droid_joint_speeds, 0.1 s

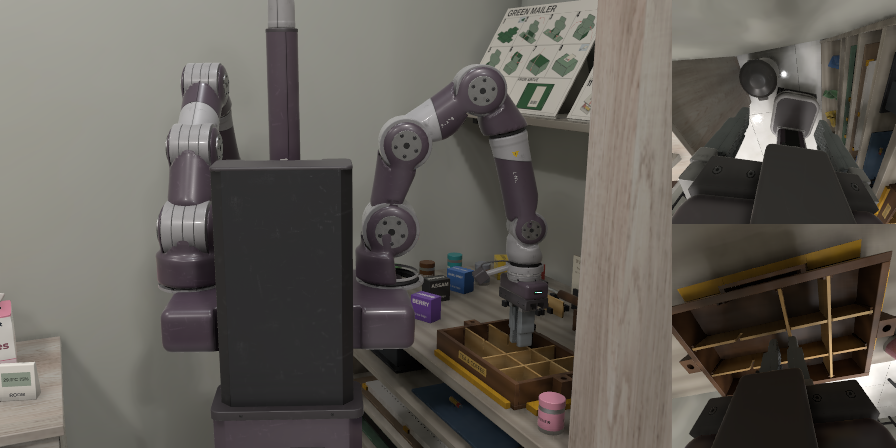R joints 92 9 33 124 -2 14 -18, 49 -445 71, -1 1 -100, -95 -31 1, 14. L joints -4 26 7 112 0 36 4, 430 162 133, 0 0 -100, 0 -100 0, 94. Torso joints 725. Base. Camera -1270 -67 605, 97 -2 -22, -2 -100 -1

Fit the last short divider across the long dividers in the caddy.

[-0.79, -0.02, -0.07, 0.00, 0.43, 0.13, 1.23, 0.85, 0.00, 0.00, 0.00, 0.00, 0.00, 0.00, 0.01, 0.00, 0.000, 0.000, 0.000, 0.00]
